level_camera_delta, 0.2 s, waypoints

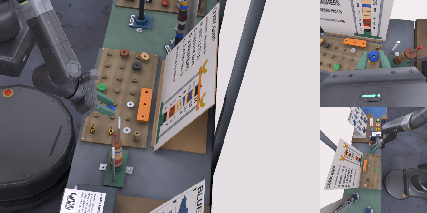R -63 1237 940, 70 71 12, 17 0 -99, 30. Base. Camera 1402, 6 79 61, 100 -7 0

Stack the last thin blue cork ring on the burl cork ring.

R501470453500500500497 B500500500
